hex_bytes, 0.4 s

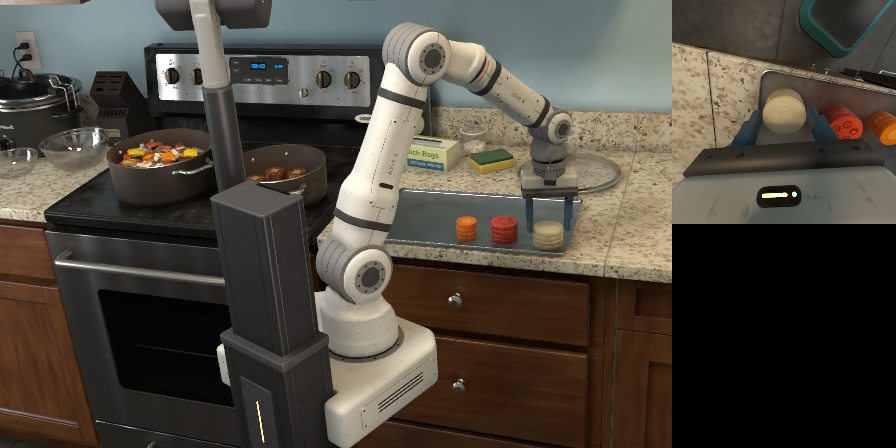R 365 874 1748, -1 100 0, -100 -1 9, 65. Base. Camera 923, -4 43 90, 100 10 0

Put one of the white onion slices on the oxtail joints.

800800800800800800794800800800
